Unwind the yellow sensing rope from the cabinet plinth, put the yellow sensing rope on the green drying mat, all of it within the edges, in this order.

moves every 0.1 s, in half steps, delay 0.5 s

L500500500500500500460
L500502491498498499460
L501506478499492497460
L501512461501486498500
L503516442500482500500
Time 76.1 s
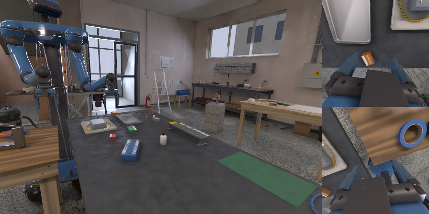C512 R318565511500600500406500465094e256519561 L399574592500600500407500464094e331540626

L504522425499476502460
L505526413499470502460
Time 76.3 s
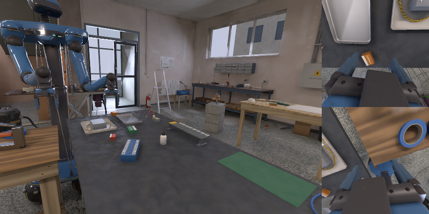C512 R318565511500600500406500465094e256519561 L399574591500600499407500464094e331540626

L505528404500468500460
L505526404500468500473
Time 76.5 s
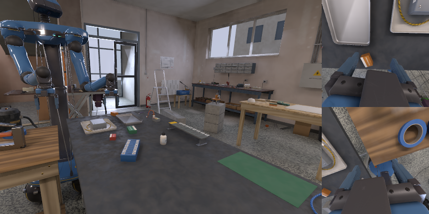C512 R318565511500600500406500465094e256519561 L399575588501600500408501460091e331540625

L504524410498470499500
L503522423498474499500
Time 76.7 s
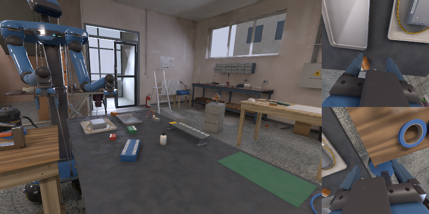C512 R318565511500600500406500465094e256519561 L400578579500600500413500451055e334538621

L502516440498480499500
L501510457498486499500
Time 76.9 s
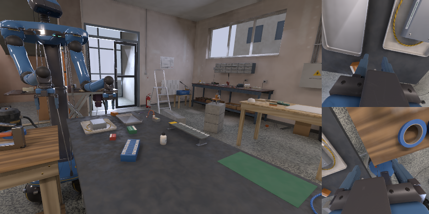C512 R318565511500600500406500465094e256519561 L400581568500600501419500441026e337536616

L502506475498492499500
hold
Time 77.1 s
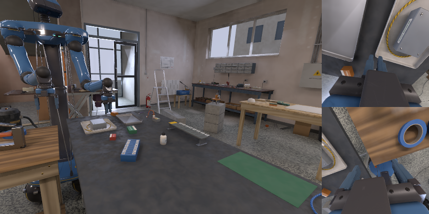C512 R318565511500600500407500465094e256519561 L401584558500600501427500432014e340533610

hold
hold
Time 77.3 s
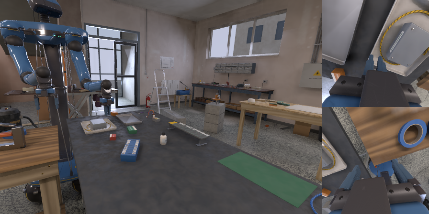C512 R318565511500600500406500465094e256519561 L401586551500600501433500426014e343531606

hold
L499508502
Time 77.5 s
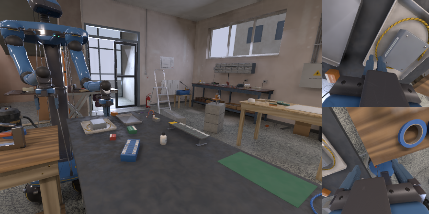C512 R318565511500600500407500465094e256519561 L401587548500600500435500424014e343530604

L499516502499498502500
L497524503
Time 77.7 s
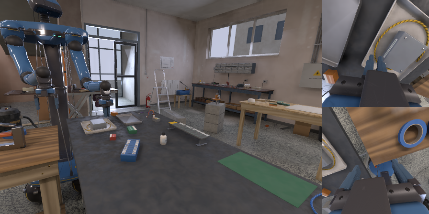C512 R318565511500600500407500465094e256519561 L401587548500600500435500424014e344530604

L497528503
L497528503
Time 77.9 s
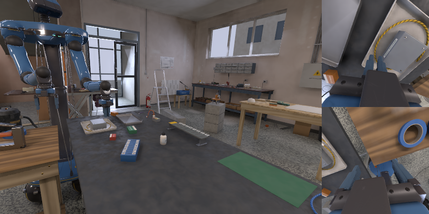C512 R318565511500600500406500465094e256519561 L401587548500600500435500424014e343530604

L498526504
L499522502
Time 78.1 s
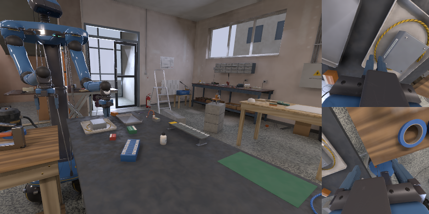C512 R318565511500600500406500465094e256519561 L401589548500600500435500424014e343530604

L500520500
L500518500
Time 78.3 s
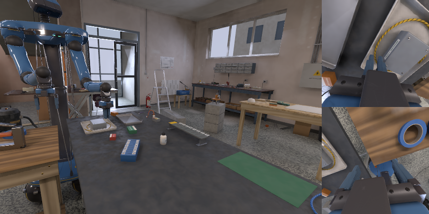C512 R318565511500600500406500465094e256519561 L401592549499600500436499423014e343530604

L500516500
L500514500
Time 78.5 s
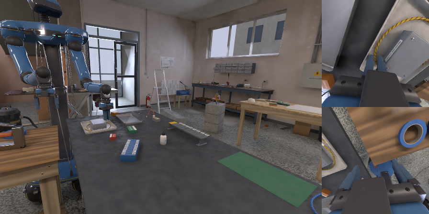C512 R318565511500600500406500465094e256519561 L400595549499600500436499423014e343530604

L500510500
hold
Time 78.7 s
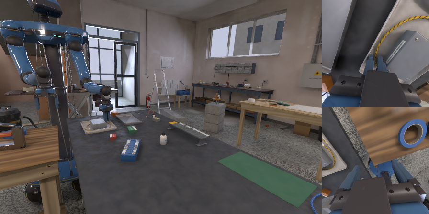C512 R318565511500600500406500465094e256519561 L400598549499600500436499423014e344530604

L499504502
hold
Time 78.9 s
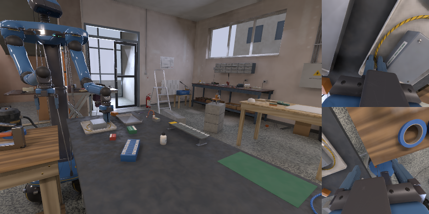C512 R318565511500600500407500465094e256519561 L400600549499600500436499423014e344530604

hold
L497504501502500501486
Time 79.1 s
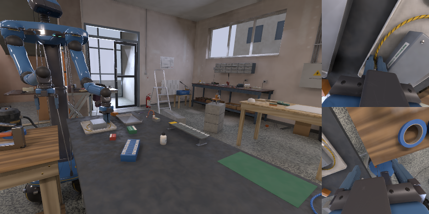C512 R318565511500600500407500465094e256519561 L401601549499600500436499423014e344529604

hold
L499504502500500500500
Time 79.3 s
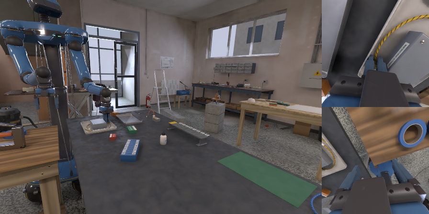C512 R318565511500600500406500465094e256519561 L401601549500600500436499423014e344529604

hold
hold
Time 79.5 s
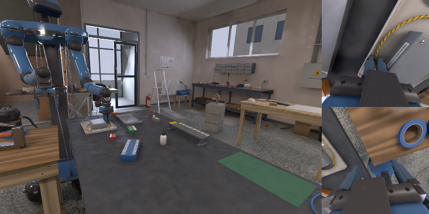C512 R318565511500600500406500465094e256519561 L401601549500600500436499423014e344529604

L498504499
hold
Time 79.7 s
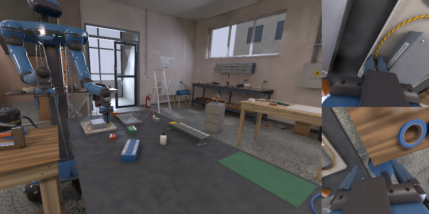C512 R318565511500600500407500465094e256519561 L400601549500600500436500423014e344529604

hold
hold
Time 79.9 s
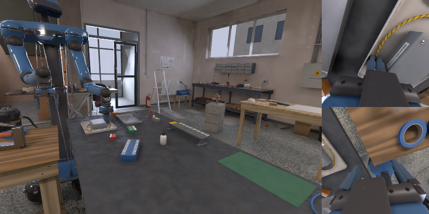C512 R318565511500600500407500465094e256519561 L401601549500600500436500423005e344530604

L500500500
L500494500
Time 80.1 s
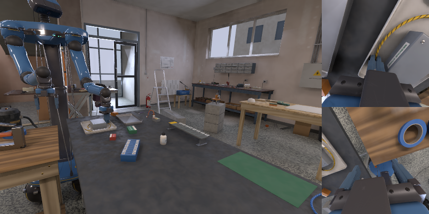C512 R318565511500600500407500465094e256519561 L400601549500600500436500423005e344529604

L500486500
L499478502
L497468501500498500500
L498460499498496499500
L498452495499494497500
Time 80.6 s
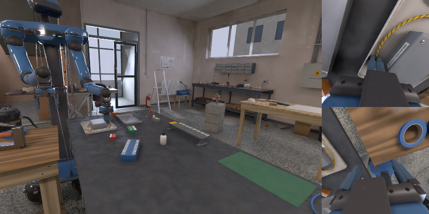C512 R318565511500600500406500465094e256519561 L400600549500600500436500423005e344530604

L498446495499492497500
L498440495499490497500
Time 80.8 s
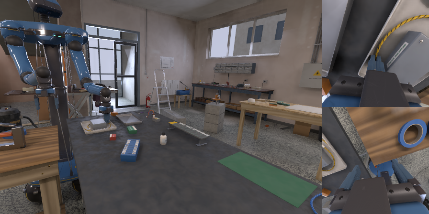C512 R318565511500600500406500465094e256519561 L401599549500600500436500423005e344530604

L496436494497486497500
L495430491495484496500
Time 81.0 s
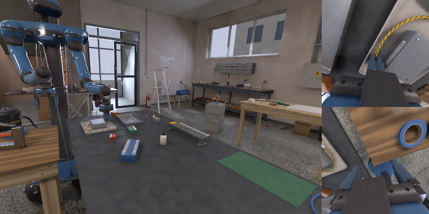C512 R318565511500600500406500465094e256519561 L400595549500600500437500423005e343530605

L494428489496482494500
L494424489497480492500
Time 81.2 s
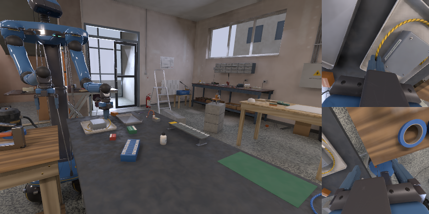C512 R318565511500600500406500465094e256519561 L400589548501600499439500421005e342531605

L496424489497478492500
L496426489490478487500
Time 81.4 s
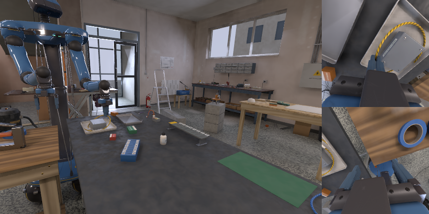C512 R318565511500600500406500465094e256519561 L400583548502600498442500418005e342531605

L497426492486478483500
L496426494483478479500
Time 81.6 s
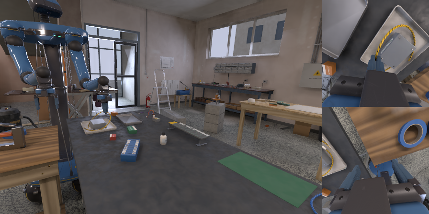C512 R318565511500600500406500465094e256519561 L399577547504600497446500416005e341531605

R499498502 L498426495483478479500
L502430496484478482500
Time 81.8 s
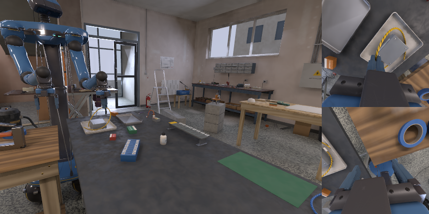C512 R318565511500600500406500465094e256519561 L399566545508600496455500411005e341530603

L506434496484478482500
L516438498487478484500
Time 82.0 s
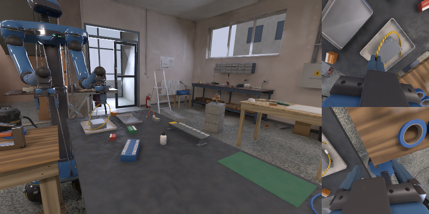C512 R318565511500600500406500465094e256519561 L398558544514599492462498407005e340531603

L525444502490480487500
L534450502493480491500
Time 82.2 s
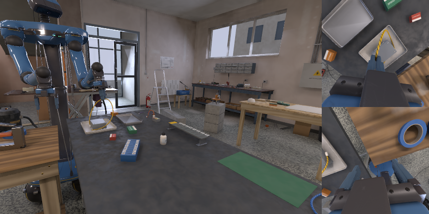C512 R318565511500600500406500465094e256519561 L398550544523596487470494405005e338532604

L542456503494480493500
L552460505497482497500
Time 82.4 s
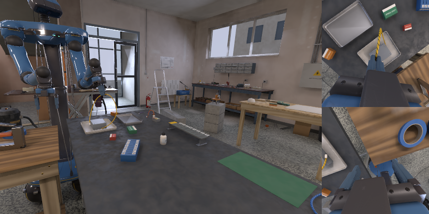C512 R318565511500600500406500465094e256519561 L398542543530594483478490403005e337532603

L560466507498484499500
L567472505500484500500
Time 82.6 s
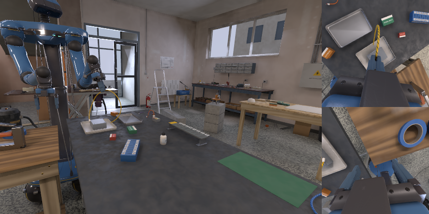C512 R318565511500600500406500465094e256519561 L400536543537591482485487402005e338531602

L574476506502484501500
L574476506503486503500
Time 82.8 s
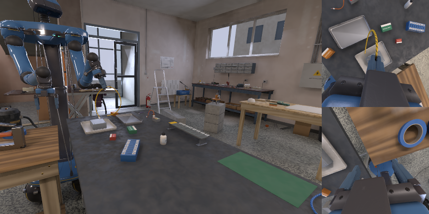C512 R318565511500600500406500465094e256519561 L404530543541589483492485401005e341529600

L570478504504486506500
L563480505505486509500
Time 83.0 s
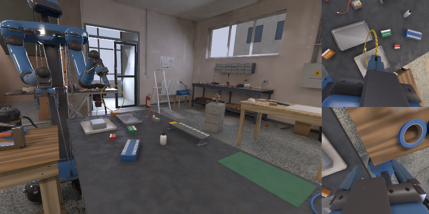C512 R318565511500600500407500465094e256519561 L410526544543589485499484401005e346525597

L553482503505488509500
L542484503505492509500
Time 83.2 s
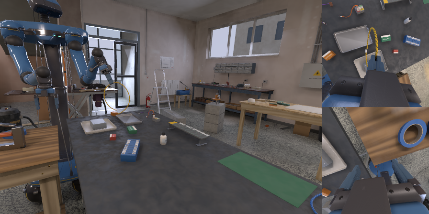C512 R318565511500600500406500465094e256519561 L418524544544589488505484401005e351521595

L533488504505494509500
L527490503505494509500
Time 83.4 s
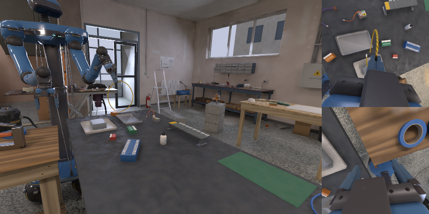C512 R318565511500600500406500465094e256519561 L426521545543590491511486402005e357515593

L519494502506494507500
L508496501
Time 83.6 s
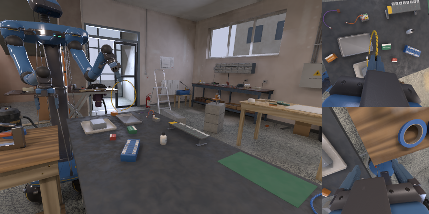C512 R318565511500600500406500465094e256519561 L432520545540591495515488402005e360512592

hold
hold
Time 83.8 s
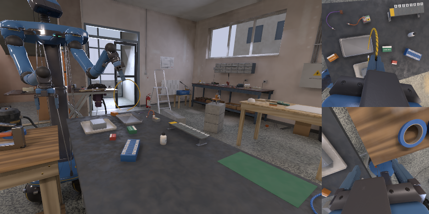C512 R318565511500600500407500465094e256519561 L438518546536593499520491402005e366505590

hold
hold
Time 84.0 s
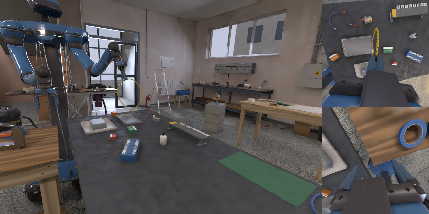C512 R318565511500600500407500465094e256519561 L441517546533594501522494403005e368501589

hold
hold
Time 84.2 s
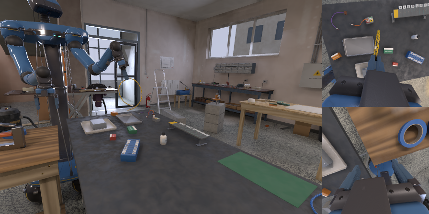C512 R318565511500600500407500465094e256519561 L441517546532595503523495403005e368501589

hold
hold
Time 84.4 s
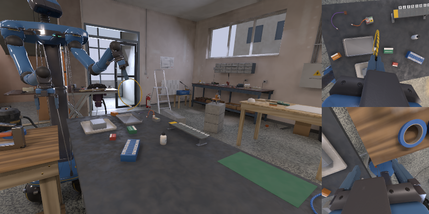C512 R318565511500600500406500465094e256519561 L441517546533595503523495403005e368501589

hold
hold
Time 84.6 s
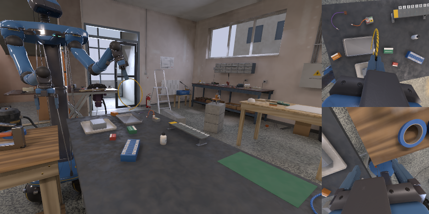C512 R318565511500600500406500465094e256519561 L441517546533595503523495403005e368501589

hold
hold
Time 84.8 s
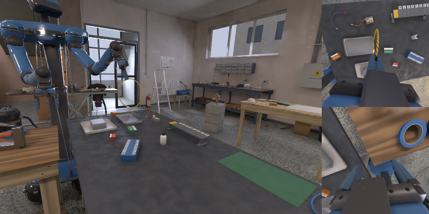C512 R318565511500600500406500465094e256519561 L441517546533595503523495403005e368501589

hold
B500501500
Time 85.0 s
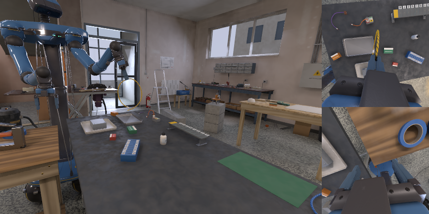C512 R318565511500600500406500465094e256519561 L441517546533595503523495403005e368501589

B499502499
B498504498
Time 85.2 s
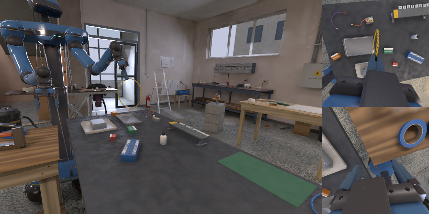C512 R318565511500600500407500465094e256519561 L441517546533595503523495403005e368501589

B497507498
L501498503499500502500 B496509497
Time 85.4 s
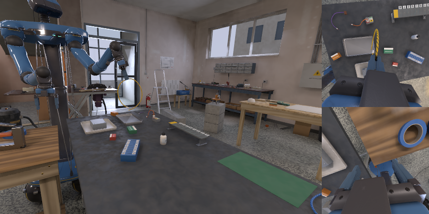C512 R318565511500600500406500465094e256519561 L441517546533595503523495403005e368501589

B495511496
B494513496
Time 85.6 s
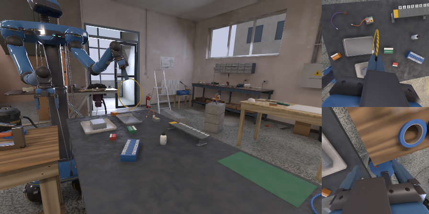C512 R318565511500600500406500465094e256519561 L441517546533595503523495403005e368501589

B494515495
B493516494
